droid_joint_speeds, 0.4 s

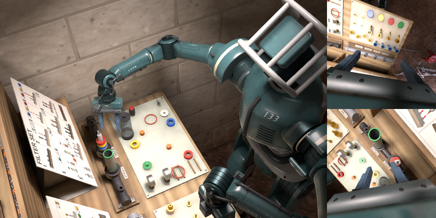R joints 43 64 -39 85 -95 81 -46, 501 -395 225, 20 30 -93, 84 -54 0, 52. L joints 113 50 -94 111 109 -97 62, 406 199 413, 0 0 -100, 0 100 0, 110. Torso joints 488. Base. Camera 721 586 1530, -27 -57 -78, -88 48 -5

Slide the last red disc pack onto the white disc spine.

[-0.44, 0.24, -0.16, 0.73, -0.25, -0.28, 0.45, 0.53, 0.00, 0.00, 0.00, 0.00, 0.00, 0.00, 0.00, 0.00, 0.000, 0.000, 0.000, 0.000]
